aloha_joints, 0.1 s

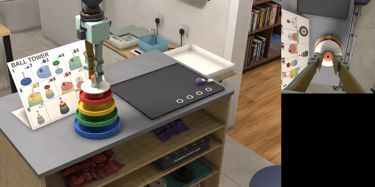R joints -18 59 48 0 72 156, 1023 317 1110, 0 -1 -100, -67 75 0, 32. Torso joints 228. Base. Camera 732 1785 1888, 6 -86 -50, -100 -8 1
[-0.311, 1.036, 0.845, -0.005, 1.263, 2.726, 0.18, 0.228, 0.000, 0.000, 0.000]

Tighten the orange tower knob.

[-0.311, 1.037, 0.842, -0.005, 1.266, 2.954, 0.00, 0.228, 0.000, 0.000, 0.000]
